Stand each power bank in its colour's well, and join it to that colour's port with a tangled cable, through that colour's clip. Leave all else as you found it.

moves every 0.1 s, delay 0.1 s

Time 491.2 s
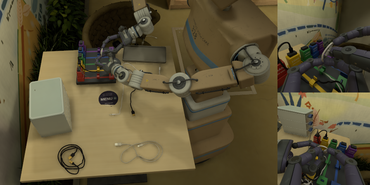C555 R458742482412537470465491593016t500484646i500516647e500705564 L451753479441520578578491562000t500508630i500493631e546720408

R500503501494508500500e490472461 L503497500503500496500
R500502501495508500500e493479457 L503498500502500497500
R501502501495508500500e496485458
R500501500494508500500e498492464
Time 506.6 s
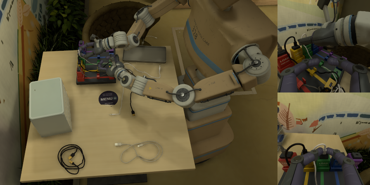C555 R424752484409540502500495600003t500492644i500512646e510738537 L456752473442521579578485561016t500516630i500483631e548724397

hold
hold
hold
R502500500
R502500501501500499500
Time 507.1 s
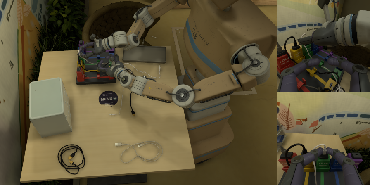C555 R424752484409540502500495600003t500492644i500511646e510737537 L456752473442521579578485561016t500516630i500483631e548724396

R502501501
R502503500
R502505500
R502506500
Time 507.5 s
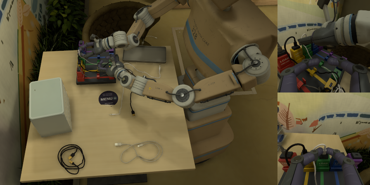C555 R424752484409541502500495600003t500492644i500512646e510737537 L456752473442521579578485561016t500516630i500483631e548724396

R502508501
R502509501
R502511501
R502511501
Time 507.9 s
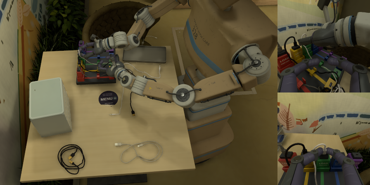C555 R424752484408540502500495600003t500492644i500512646e510738537 L456752473442521579578485561016t500516630i500483631e548724396

hold
R502505501
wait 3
R502507501
R502508501
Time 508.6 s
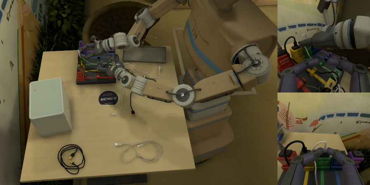C555 R425754484409540502500495600003t500492643i500512647e510738536 L456752473442521579578485561016t500516630i500483631e548724397

R502510501
R502511501
R502512501
R502514501
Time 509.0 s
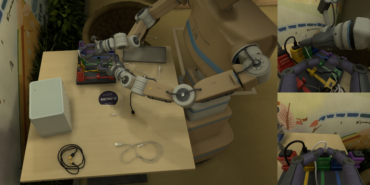C555 R425754484408539502500495600003t500493643i500512647e511739536 L456752473442521579578485561016t500516630i500483631e548724397

R502515501t500533477
R502516502
hold
hold
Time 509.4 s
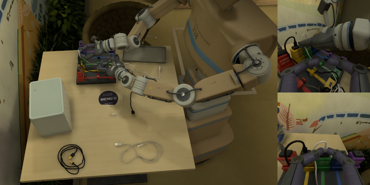C555 R425754484408539502500495600003t500493643i500513647e511739536 L456752473442521579578485561016t500516630i500483631e548723397

R502513502t500531479i500449458
R502511502t500520489i500462476
R502508502t500501499i500488494
R502505501t500492503i500502500
R502503501t500491503i500502499
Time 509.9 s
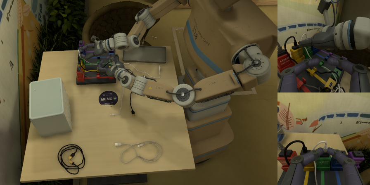C555 R425754484408540502500495600004t500492643i500513647e511739536 L456752473442521579578484561016t500516630i500483631e548723397

R502501501t500491504i500502500
R502500501t500493502
Ri500502501
R503498501
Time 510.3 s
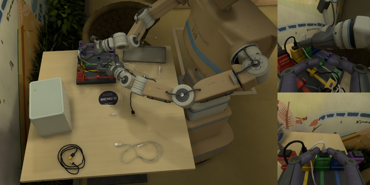C555 R424754484409541502500494600016t500482647i500514646e511739536 L456752473442521579578484561016t500516630i500483631e548724396

R503495501t500499500i500503501
R502491500t500502500i500499500
R502490500t500508497i500491497
R503490501t500502499i500499500
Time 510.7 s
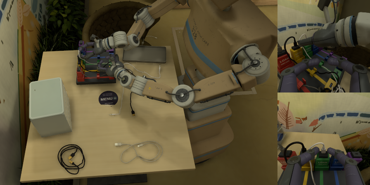C555 R425753484409541502500494600018t500481647i500516647e510738537 L456752473442521579578485561016t500516630i500483631e548724396

R503491501t500501500
R502494500i500504501
hold
hold
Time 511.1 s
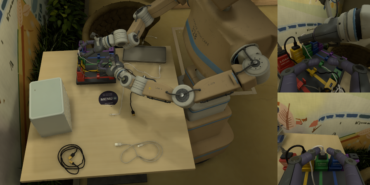C555 R425750485409541502500494600014t500484646i500515646e509737537 L456752473442521579578485561016t500516630i500483631e548724396

R502497499498498500500
R502497499497497500500
R501497500496496500500
R501497500496496500500
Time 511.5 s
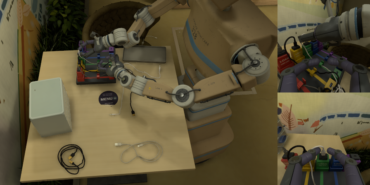C555 R425749484409542498497497600015t500484646i500516646e510738538 L456752473442521579578485561016t500516630i500483631e548724396

hold
hold
hold
Rt500505500i500495500
hold
